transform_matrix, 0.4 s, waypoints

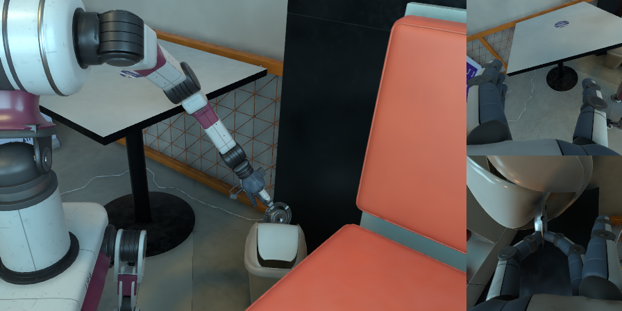R 422 -636 408, -14 -56 -82, 87 32 -37, 0, tips 0 -9 144, 23 87 142, 0 6 145, -23 87 142. L 496 454 943, 64 -66 -38, -76 -58 -28, 126, tips 0 76 145, 23 -74 147, 0 -74 147, -23 -74 147. Camera -817 -441 1334, 86 -5 -50, -5 -100 1
right matrix: -0.469 0.873 -0.135 0.422 0.763 0.323 -0.559 -0.636 -0.444 -0.366 -0.818 0.408; gripper: 0.000; thumb: 0.000 -0.009 0.144; index: 0.023 0.087 0.142; middle: 0.000 0.006 0.145; ring: -0.023 0.087 0.142
left matrix: 0.034 -0.764 0.644 0.496 -0.475 -0.579 -0.662 0.454 0.879 -0.283 -0.383 0.943; gripper: 0.126; thumb: 0.000 0.076 0.145; index: 0.023 -0.074 0.147; middle: 0.000 -0.074 0.147; ring: -0.023 -0.074 0.147

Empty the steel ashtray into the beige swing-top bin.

right matrix: -0.393 0.919 -0.018 0.414 0.812 0.338 -0.476 -0.641 -0.432 -0.201 -0.879 0.443; thumb: 0.000 -0.003 0.142; index: 0.023 0.090 0.139; middle: 0.000 -0.008 0.138; ring: -0.023 0.090 0.139
left matrix: 0.031 -0.765 0.644 0.496 -0.477 -0.577 -0.663 0.454 0.879 -0.286 -0.382 0.942
